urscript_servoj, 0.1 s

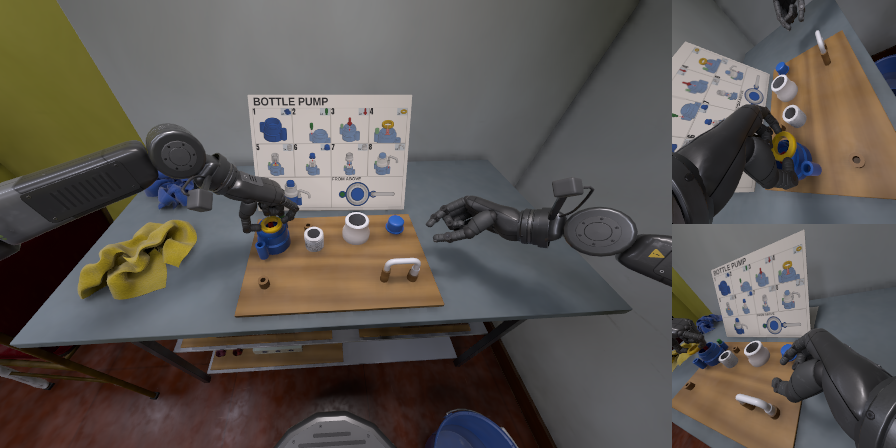R joints 107 84 -106 119 -62 24 -147, 467 -226 114, 0 82 -57, 100 1 0, 13, tips 15 27 124, 15 67 126, 7 44 74, -10 40 66, -21 39 60. L joints 100 47 -86 101 103 -59 -17, 508 114 93, 0 0 -100, -37 93 0, 25, tips 16 -19 107, 17 -73 107, 6 -45 63, -10 -41 57, -22 -41 51. Torso joints 197. Base. Head -3 37. Camera 150 -5 463, 70 -4 -71, -5 -100 1
servoj([1.8635, 1.4699, -1.8493, 2.0689, -1.0891, 0.4170, -2.5690]) # right
rq_move(221) # right
set_thumb([0.015, 0.027, 0.124]) # right
set_index([0.015, 0.067, 0.126]) # right
set_middle([0.007, 0.044, 0.074]) # right
set_ring([-0.010, 0.040, 0.066]) # right
set_little([-0.021, 0.039, 0.060]) # right
servoj([1.7511, 0.8200, -1.5003, 1.7584, 1.7890, -1.0364, -0.2916]) # left
rq_move(187) # left
set_thumb([0.016, -0.019, 0.107]) # left
set_index([0.017, -0.073, 0.107]) # left
set_middle([0.006, -0.045, 0.063]) # left
set_ring([-0.010, -0.041, 0.057]) # left
set_little([-0.022, -0.041, 0.051]) # left
set_torso([0.197])
set_base([0.000, 0.000, 0.0000])
set_head([-0.0468, 0.6518])

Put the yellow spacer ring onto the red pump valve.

servoj([1.8639, 1.4712, -1.8492, 2.0703, -1.0889, 0.4173, -2.5694]) # right
rq_move(222) # right
set_index([0.015, 0.067, 0.125]) # right
set_little([-0.021, 0.040, 0.059]) # right
servoj([1.7304, 0.7919, -1.4861, 1.6506, 1.8120, -1.0556, -0.3736]) # left
rq_move(229) # left
set_thumb([0.016, -0.024, 0.106]) # left
set_index([0.018, -0.067, 0.106]) # left
set_middle([0.006, -0.045, 0.062]) # left
set_ring([-0.011, -0.041, 0.057]) # left
set_little([-0.022, -0.042, 0.051]) # left
set_base([0.000, 0.000, -0.0001])
set_head([-0.0492, 0.6514])
